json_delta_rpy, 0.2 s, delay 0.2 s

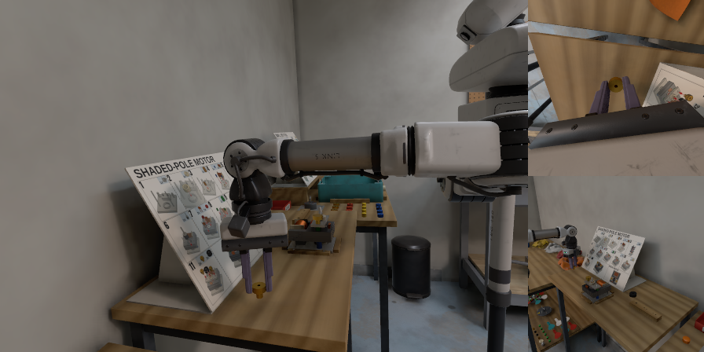R 654 339 46, 0 0 -100, 94 34 0, 24. Base. Camera 470 806 304, 32 -94 -13, -95 -31 -7

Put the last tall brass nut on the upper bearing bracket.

{"arm": {"position": {"x": -7.5, "y": -40.5, "z": 24.5}, "rotation": {"roll": 0.2, "pitch": -0.1, "yaw": 19.5}, "grip": 0.13}}
